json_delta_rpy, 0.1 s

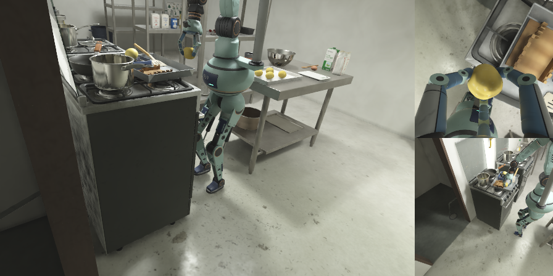R 350 151 1057, 20 17 -97, 5 -99 -16, 46, tips 0 -30 147, 27 16 147, -27 16 147. Base. Camera 1074 1210 1314, -56 -67 -49, -79 60 10

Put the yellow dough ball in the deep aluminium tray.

{"arm": {"grip": 0.30}, "base": {"forward": -0.9, "left": -13.6, "turn_left": 0.0}}
